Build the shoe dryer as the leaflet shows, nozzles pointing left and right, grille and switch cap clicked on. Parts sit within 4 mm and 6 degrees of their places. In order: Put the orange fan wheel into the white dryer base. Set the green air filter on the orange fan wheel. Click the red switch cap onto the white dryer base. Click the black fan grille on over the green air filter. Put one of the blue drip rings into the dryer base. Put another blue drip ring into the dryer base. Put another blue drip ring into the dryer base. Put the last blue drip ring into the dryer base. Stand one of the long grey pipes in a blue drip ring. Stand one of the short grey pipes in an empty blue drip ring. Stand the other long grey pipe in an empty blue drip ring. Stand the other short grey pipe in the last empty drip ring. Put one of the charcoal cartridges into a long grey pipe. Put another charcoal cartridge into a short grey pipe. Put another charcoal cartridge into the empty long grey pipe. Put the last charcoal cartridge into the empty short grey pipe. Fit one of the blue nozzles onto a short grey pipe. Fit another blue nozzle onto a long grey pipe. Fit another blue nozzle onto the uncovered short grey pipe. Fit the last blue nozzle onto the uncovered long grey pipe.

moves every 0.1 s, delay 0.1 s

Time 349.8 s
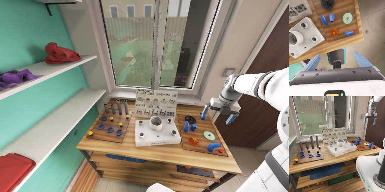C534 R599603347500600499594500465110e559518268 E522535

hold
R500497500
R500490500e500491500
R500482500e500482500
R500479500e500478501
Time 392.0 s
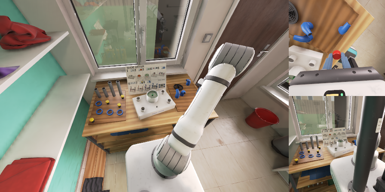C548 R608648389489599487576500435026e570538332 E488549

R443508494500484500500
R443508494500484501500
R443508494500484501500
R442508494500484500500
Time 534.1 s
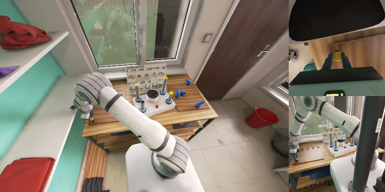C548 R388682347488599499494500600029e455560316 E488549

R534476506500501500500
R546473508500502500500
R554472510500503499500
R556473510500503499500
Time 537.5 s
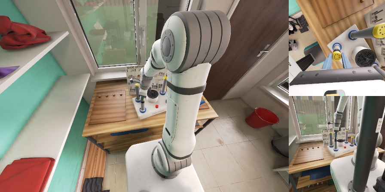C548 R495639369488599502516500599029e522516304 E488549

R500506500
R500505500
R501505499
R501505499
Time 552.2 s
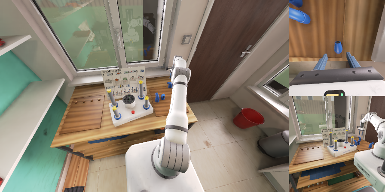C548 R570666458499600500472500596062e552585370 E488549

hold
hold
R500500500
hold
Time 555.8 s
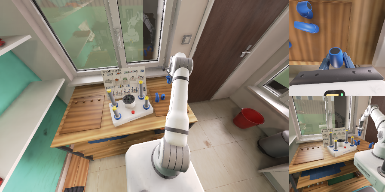C548 R559660447501600501470500595041e545563362 E488549

R459477455499498500500
R457481454
R456483453
R455484454499498501500
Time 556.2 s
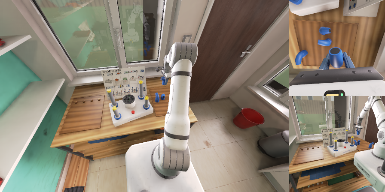C548 R543650428501600501468500595041e537542348 E488549

R454485455
R452486456499498500500
R451486457
R451487459500498501500
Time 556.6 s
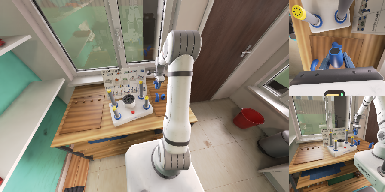C548 R524643408500600500466500594041e528529333 E488549

R450488460
R449488462499498501500
R447488463
R446489465499499500500
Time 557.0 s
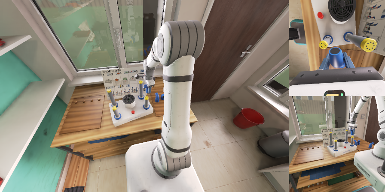C548 R504638390500600501464499593041e521522318 E488549

R446490466499498500500
R445491467
R444492468500499501500
R444492468500499501500
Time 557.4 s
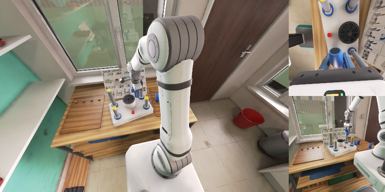C548 R481634375501600500462500592041e515518308 E488549

R444494468499498501500
R444497469
R446500471
R454505475
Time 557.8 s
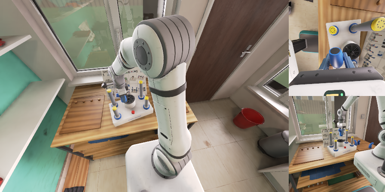C548 R459631360500600500460500592041e508518303 E488549

R466510481500499501500
R480512490
R491512497
R497510500
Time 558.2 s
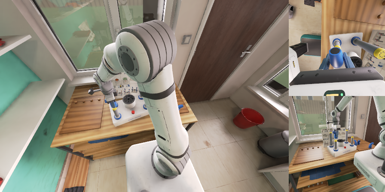C548 R444635352500600501459500591041e501520302 E488549

R499507500
R500504500
R500502500
hold
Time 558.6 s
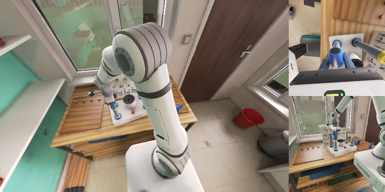C548 R444638351500600500459500591041e499521303 E488549

hold
hold
R500501500
R500503500
R500505501
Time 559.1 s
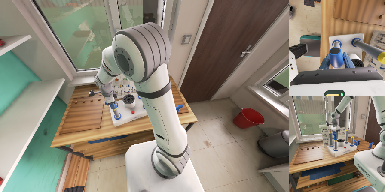C548 R444639352500600500459500591041e499521304 E488549

R500505501
R500505501
R500505500
R500506500
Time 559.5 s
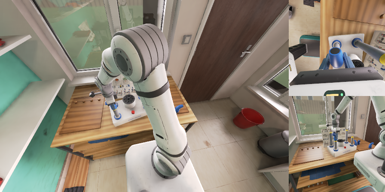C548 R444641352500600500459500591041e498522305 E488549

R500506500
R500505500
R500505499
R500505499
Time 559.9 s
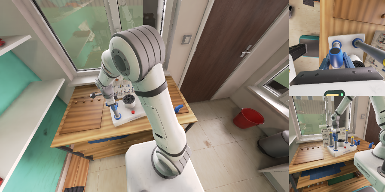C548 R444643352500600500459500591041e497522306 E488549

R500505500
R501505500
R501505500
R500505500
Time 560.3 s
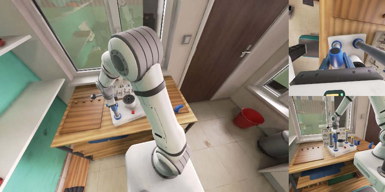C548 R444646352500600500459500591041e496523306 E488549

R500505500
R500505500
R500505500
R500505500
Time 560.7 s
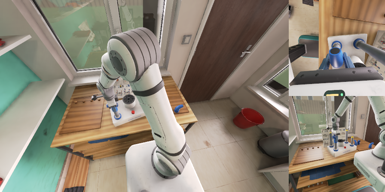C548 R444648352500600500459500591041e495524307 E488549

R500504500
R500502500
R500501500
R500501500
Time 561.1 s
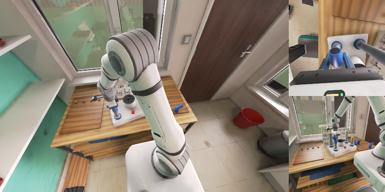C548 R444650352500600500459500591041e494525308 E488549

hold
hold
R500501500500500500513
hold
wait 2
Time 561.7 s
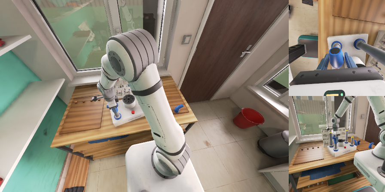C548 R444650352500600500459500591050e494525308 E488549

R500495500
R500488500
R500476500
R500463499
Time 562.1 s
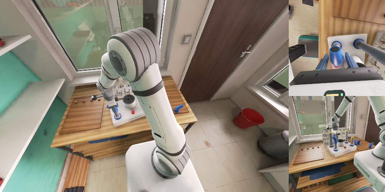C548 R444647352500600500459500591054e495524307 E488549

R501459500
R502464500
R509475506
R522486513499499500500
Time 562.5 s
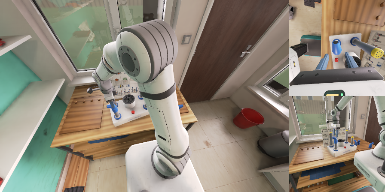C548 R444632352499600501459499591054e502519301 E488549

R535494521499498501508
R544498527499496502500
R550501530499495503500
R551503531498495504500
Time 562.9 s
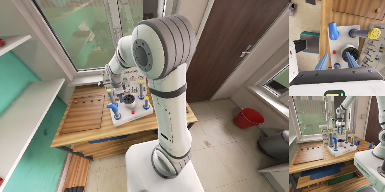C548 R460628362497600499455500589062e509517302 E488549

R551506531498494504500
R550508531498493503500
R550510530498493503500
R549513530498493504500
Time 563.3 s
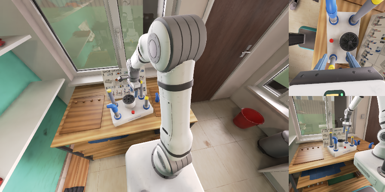C548 R481631376491599494447500585062e516518308 E488549

R549516530498493504500
R549519530497493504500
R549522529497493504500
R549525529497492504500
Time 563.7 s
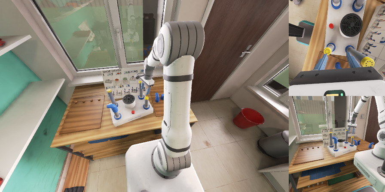C548 R501638389485598488439500579062e522523321 E488549

R548527528497492503500
R548529528497493503500
R548531529497493503500
R548532529497493503500
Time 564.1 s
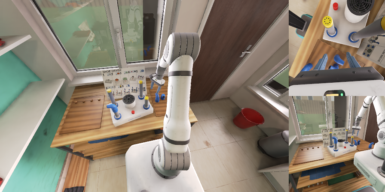C548 R522650402481596481430500572062e531533338 E488549

R545530527498494503500
R540527523498496502500
R532521518499497501500
R521514513499498500500
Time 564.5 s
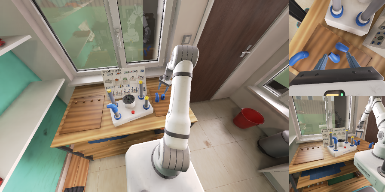C548 R538661412479595476425500566062e541548352 E488549

R512508507500499500500
R506504503
R503502501
R501501501500500500500
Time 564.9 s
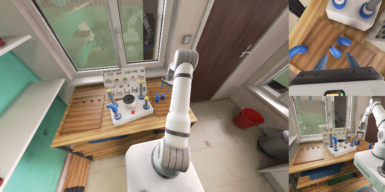C548 R545666416479595475424500565062e545554357 E488549

hold
hold
hold
R499508500
R498519501
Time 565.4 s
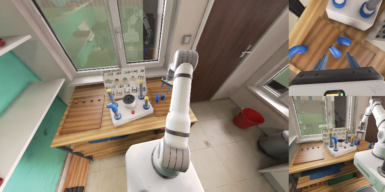C548 R545666416479595475424500565062e545554357 E488549

R498531501500499500500
R499538501
R500538500
R500533500
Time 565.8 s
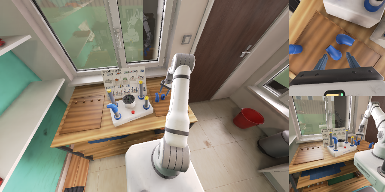C548 R544676416479594475423500564062e545561361 E488549

R500522500
R500512500
R500504500
hold
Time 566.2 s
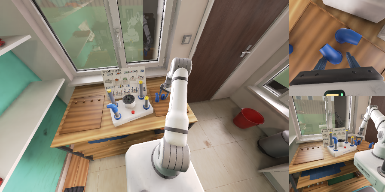C548 R544688416479594475423500564062e546568365 E488549

hold
R500499499500500500467
hold
R500500500
hold
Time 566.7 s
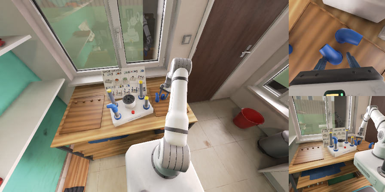C548 R544689416479595475423500564061e546568365 E488549

hold
hold
hold
hold
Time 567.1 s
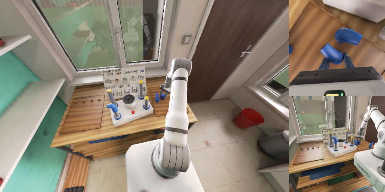C548 R544689416479595475423500564041e546568365 E488549

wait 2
R500492500
R500482500
R499469499500501500500
R497459498500503500500
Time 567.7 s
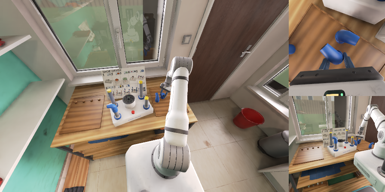C548 R544684416479595475423500564041e545566364 E488549

R493451496500505500500
R489448494500508500500
R484450491499509500500
R480454489499509500500
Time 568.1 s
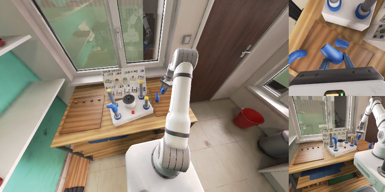C548 R541663415477595478430500571041e543552356 E488549

R474457487499510501500
R468460484500511501500
R463465480500512500500
R459469478500512500500
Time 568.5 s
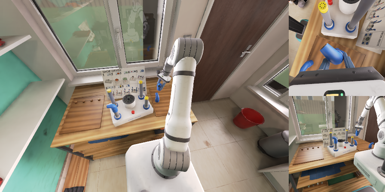C548 R529645408474595481441500581041e538539344 E488549

R454474477499513501500
R451477476499514501500
R448479476500515500500
R447479477500515500500
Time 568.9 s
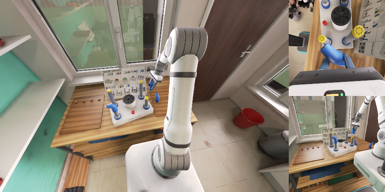C548 R509635398471595486459500591041e530527330 E488549

R446481480500515501500
R446482483500515501500
R445483485500514501500
R444483487500514501500
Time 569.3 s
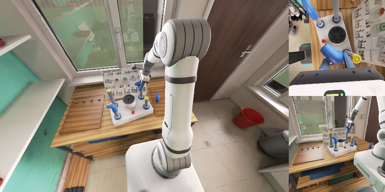C548 R489628390469595493477500597041e523521317 E488549

R444485490499514501500
R444485492499513501500
R443487494500512500500
R443487495500512500500
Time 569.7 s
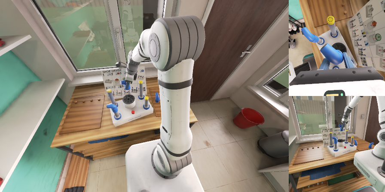C548 R462620384468595500500500600041e516519310 E488549

R443489496500511501500
R444491496500510501500
R452495497500508501500
R462499497500505501500
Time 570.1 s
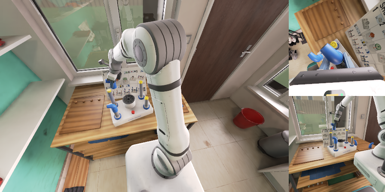C548 R438616381469595505516500599041e508520309 E488549

R477505498500503501500
R490509499
R497509500500501500500
R500506501
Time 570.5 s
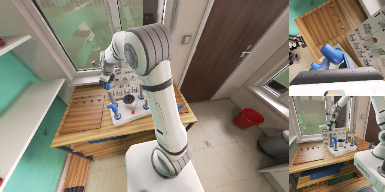C548 R430619380468595506520500598041e502522311 E488549

R500504500
R501502500
hold
hold
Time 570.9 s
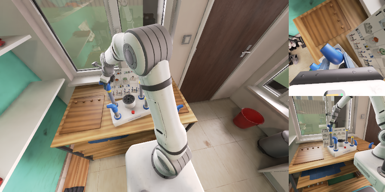C548 R430620381468595506520500598041e502523312 E488549

R500500500
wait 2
R500502499
R501504499
R501505499
R501505499
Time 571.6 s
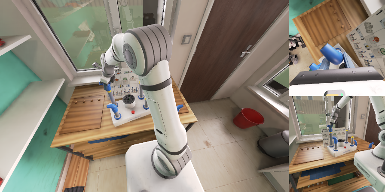C548 R430621380468595506520500598041e501523312 E488549

R501505499
R500505499
R500505500
R500505500
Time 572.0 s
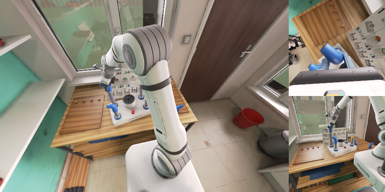C548 R430623380468595506520500598041e501523312 E488549

R500505500
R500505500
R500505500
R500505499
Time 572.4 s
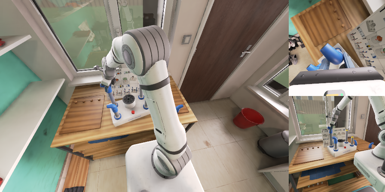C548 R430626380468595506520500598041e500524313 E488549

R501505499
R500505500
R500505501
R500505500
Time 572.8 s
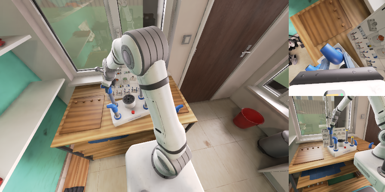C548 R430628380468595506520500598041e500524314 E488549

R500505500
R500505500
R500504500
R501503500
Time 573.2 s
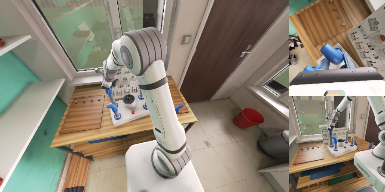C548 R430631380468595506520500598041e499525315 E488549

R501502499
hold
hold
hold
R500500500500500500513
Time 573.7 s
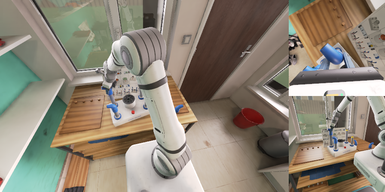C548 R430632380468595506520500598041e499525315 E488549

hold
hold
hold
R500495500
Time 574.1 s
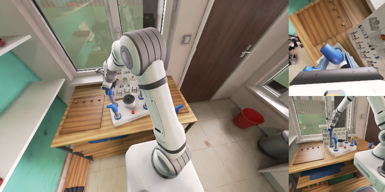C548 R430632380468595506520500598054e499525315 E488549

R500488500
R500476500
R500464500
R501460500
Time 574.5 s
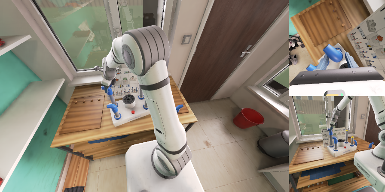C548 R430624380468595506520500598054e500524313 E488549

R502464499
R509476500
R521491501500501500500
R537503501500505499508
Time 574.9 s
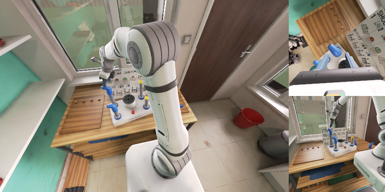C548 R432612380468595507520500598054e505521309 E488549

R549512501499509497500
R556517502499512496500
R558520502498514496500
R557521503498516495500
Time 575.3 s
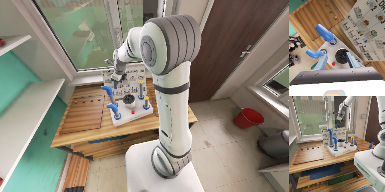C548 R454617382473596510534500594062e512518305 E488549

R555521505498517495500
R554523508497518495500
R553524511497518495500
R551525513496518495500
